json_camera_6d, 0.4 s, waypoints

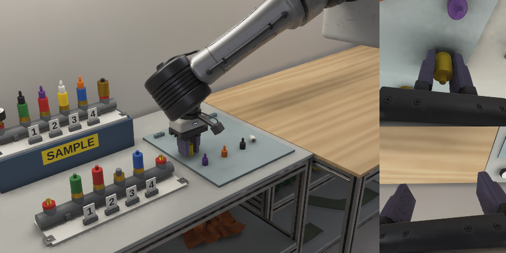R 314 -348 1540, 1 90 44, -66 34 -67, 94. L -3 61 1327, 1 90 44, -78 28 -56, 24. Base. Camera 1428, -1 -90 -44
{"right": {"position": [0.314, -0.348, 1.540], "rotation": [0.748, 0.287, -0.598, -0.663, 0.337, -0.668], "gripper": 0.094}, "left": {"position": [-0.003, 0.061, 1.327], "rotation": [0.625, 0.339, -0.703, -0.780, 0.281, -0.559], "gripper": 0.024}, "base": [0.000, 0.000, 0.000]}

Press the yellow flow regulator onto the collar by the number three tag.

{"right": {"position": [0.314, -0.348, 1.540], "rotation": [0.748, 0.287, -0.598, -0.663, 0.337, -0.668], "gripper": 0.094}, "left": {"position": [-0.006, 0.034, 1.311], "rotation": [0.626, 0.339, -0.702, -0.780, 0.282, -0.559], "gripper": 0.001}, "base": [0.000, 0.000, 0.000]}
